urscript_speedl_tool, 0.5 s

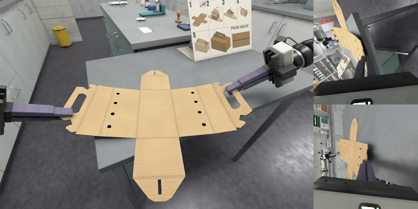R 251 285 368, -80 60 -3, 60 80 3, 3. L -255 289 260, 71 54 44, -60 80 -2, 8. Base. Head -5 44. Camera 336, 0 69 72, 100 0 0

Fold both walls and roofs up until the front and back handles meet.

speedl(in_tool([0.000, -0.011, -0.003, -0.06, 0.00, 0.01]), a=5) # right
rq_move(255) # right
speedl(in_tool([-0.003, -0.012, -0.004, -0.05, 0.00, 0.03]), a=5) # left
rq_move(254) # left
set_base([0.000, 0.000, 0.000])
set_head([0.00, 0.00])
